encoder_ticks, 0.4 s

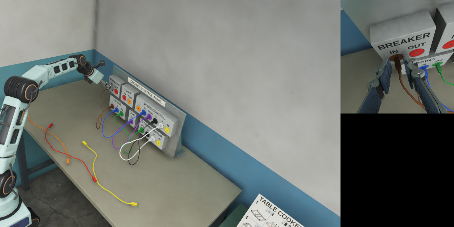R joints -34 30 -12 69 -19 42 35, 729 243 208, 71 -1 -70, 0 -100 1, 26. Torso joints 149. Base. Camera -176 -845 1072, 68 47 -57, 66 -72 20
1663,2386,1908,2833,1837,2523,2441,26,149,0,0,2048

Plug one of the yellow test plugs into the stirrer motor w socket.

1645,2348,1904,2865,1827,2534,2450,26,149,0,0,2048
